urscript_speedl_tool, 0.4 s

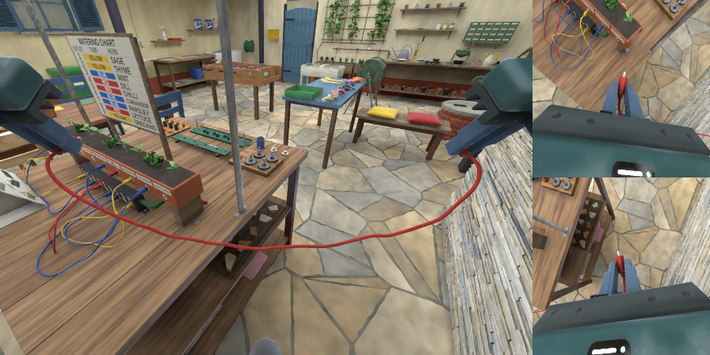R 287 138 273, 0 87 49, 100 0 1, 13. L -294 136 273, -1 87 49, 100 1 0, 13. Base. Head 0 35. Camera 579, 0 58 81, 100 0 0

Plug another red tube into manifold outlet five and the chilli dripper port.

speedl(in_tool([0.000, 0.001, 0.000, 0.00, 0.00, 0.00]), a=5) # right
rq_move(254) # right
speedl(in_tool([0.001, 0.001, 0.000, 0.00, 0.00, 0.00]), a=5) # left
rq_move(254) # left
set_base([-0.044, 0.058, -0.010])
set_head([0.00, 0.00])
